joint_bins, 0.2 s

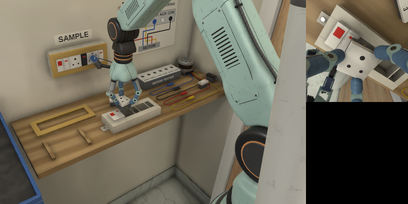R joints 14 28 98 3 46 83, 491 -120 949, 2 0 -100, -15 -99 -1, 45, tips 0 -27 146, 30 17 146, -27 15 146. Torso joints 278. Base. Camera -56 456 1470, 49 -67 -56, -79 -61 5

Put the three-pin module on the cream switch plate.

132 131 130 129 122 140 55 128 128 128 128 128 128 128 128 128 128 128 128 128
